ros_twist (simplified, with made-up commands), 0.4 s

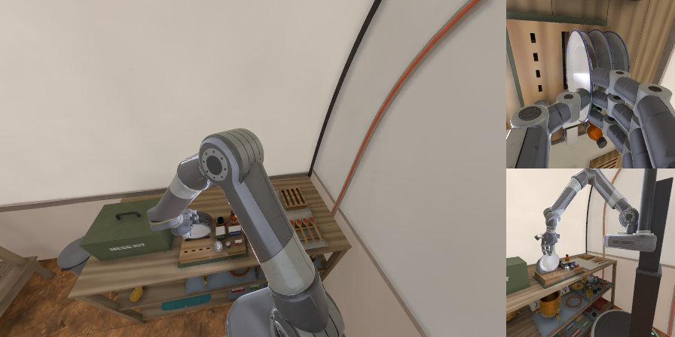R 541 308 222, 43 -9 -90, 90 -8 43, 0, tips 0 -12 175, 30 8 177, 0 10 178, -30 7 177. Base. Camera 22 134 959, 74 -21 -64, -27 -96 0

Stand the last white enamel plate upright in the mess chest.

twist: {linear: {x: -0.003, y: -0.005, z: -0.049}, angular: {x: -0.01, y: -0.02, z: 0.00}}
gripper: {position: 0.000}
thumb: {thumb_x: 0.000, thumb_y: 0.000, thumb_z: 0.000}
index: {index_x: 0.000, index_y: 0.000, index_z: 0.000}
middle: {middle_x: 0.000, middle_y: 0.000, middle_z: 0.000}
ring: {ring_x: 0.000, ring_y: 0.000, ring_z: 0.000}
cmd_vel: {linear: {x: 0.000, y: 0.000}, angular: {z: 0.000}}
